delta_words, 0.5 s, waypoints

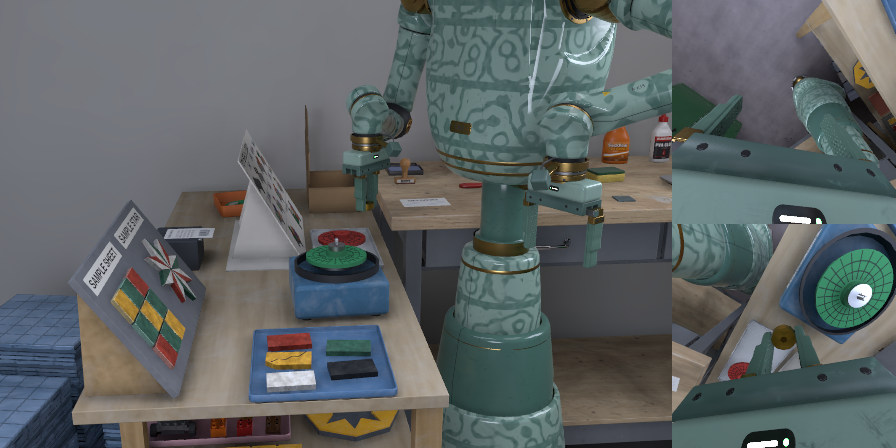R 61 435 1577, -1 100 0, -62 -1 -79, 30. L 359 402 1161, 0 100 0, -58 0 81, 110. Base. Camera 622, 0 29 96, 100 1 0

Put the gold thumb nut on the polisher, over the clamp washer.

R left 56 down 3 near 90 ccw 17 close 30 L right 0 B500500500
